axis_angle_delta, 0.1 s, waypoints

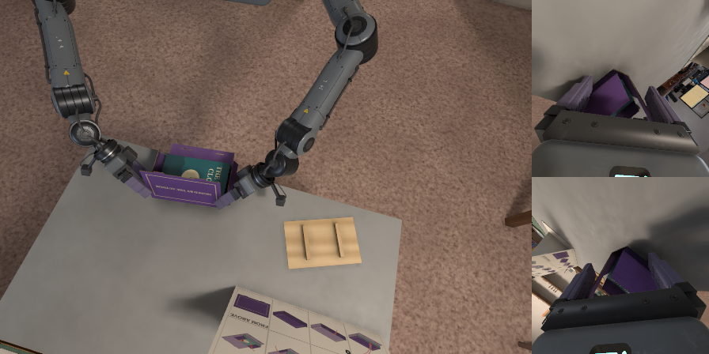R 714 -144 58, 32 62 -71, -67 -38 -64, 94. L 716 106 58, 31 -63 -71, 66 -40 64, 94. Base. Camera 975 200 890, -38 0 -93, -14 99 6

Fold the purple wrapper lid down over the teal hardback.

right position: -1.6 2.2 -0.5; rotation: 0.65 0.52 -0.56 11.3; gripper: 9.4
left position: -1.5 -2.2 -0.5; rotation: -0.61 0.54 0.58 11.2
base: 0.0 0.0 0.0
